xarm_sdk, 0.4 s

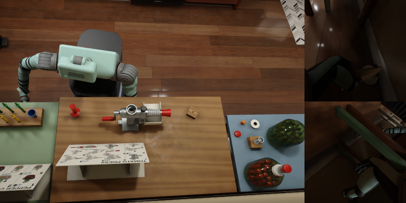R 368 -501 361, 94 -29 -16, 28 96 -7, 56, tips 13 5 105, 17 74 105, 4 74 105. L 600 343 233, 87 -21 -45, 16 -74 65, 4, tips 12 -30 102, 19 -47 103, 4 -47 99. Base. Camera 886 293 2173, -39 8 -92, -9 99 12
right.set_servo_cartesian([368.3, -500.7, 360.9, -155.4, 79.8, -171.8])
right.set_gripper_position(594)
right.move_thumb(12.5, 4.9, 104.6)
right.move_index(17.5, 73.6, 105.0)
right.move_middle(3.8, 73.9, 105.0)
left.set_servo_cartesian([599.9, 342.6, 232.5, 125.0, -37.6, 53.2])
left.set_gripper_position(44)
left.move_thumb(12.3, -29.8, 101.8)
left.move_index(18.5, -46.5, 102.6)
left.move_middle(4.3, -46.6, 99.0)
base.move(0.0, 0.0, 0.0)

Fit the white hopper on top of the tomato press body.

right.set_servo_cartesian([368.2, -500.7, 361.0, -155.4, 79.9, -171.8])
right.set_gripper_position(593)
right.move_thumb(13.0, 4.1, 104.5)
right.move_index(17.4, 72.7, 105.4)
right.move_middle(3.8, 74.1, 105.0)
left.set_servo_cartesian([591.6, 342.3, 226.8, 125.1, -37.6, 53.2])
left.set_gripper_position(0)
left.move_thumb(16.0, -61.6, 81.9)
left.move_index(16.9, -36.7, 98.6)
left.move_middle(4.1, -34.1, 91.3)
base.move(0.2, 0.0, 0.0)
